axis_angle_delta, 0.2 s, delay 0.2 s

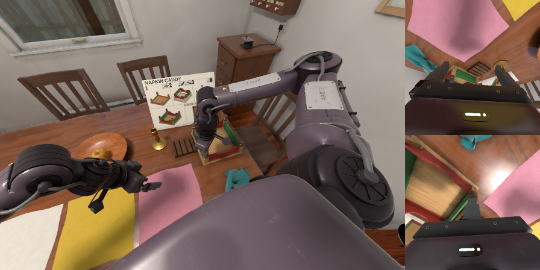R 387 -237 123, 0 0 -100, -50 87 0, 0. L 388 30 184, 17 -39 -91, 92 39 0, 110. Base. Head -33 52. Camera 118 -42 674, 51 -33 -79, -54 -84 0

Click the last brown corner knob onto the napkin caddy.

right position: 0.0 0.0 0.0; rotation: 0.47 0.86 0.19 0.1
left position: 0.1 0.0 0.0; rotation: 0.19 0.98 0.09 0.1
base: 0.0 0.0 0.0
